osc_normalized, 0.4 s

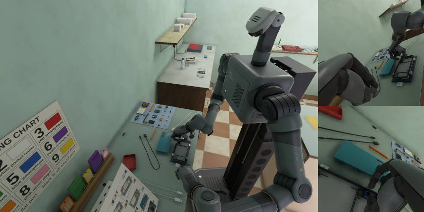R 377 -39 849, -3 2 -100, 84 -54 -3, 4, tips 17 31 107, 25 61 109, 6 44 74, -13 40 66. L 408 284 981, 8 -43 -90, -34 84 -43, 0, tips 16 -41 123, 24 -52 125, 6 -50 124, -13 -52 121. Base. Camera 530 687 1687, -3 -80 -60, -100 6 -3

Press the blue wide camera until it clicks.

[0.000, 0.000, 0.005, -0.009, -0.013, 0.007, 1.00, 0.005, 0.027, 0.000, 0.001, -0.026, 0.000, 0.000, 0.000, 0.000, 0.000, 0.000, 0.000, 0.000, 0.000, 0.000, 0.000, 0.000, 0.000, 1.00, 0.000, 0.000, 0.000, 0.000, 0.006, -0.001, 0.000, 0.000, 0.000, 0.000, 0.000, 0.000, 0.000, 0.000, 0.000]
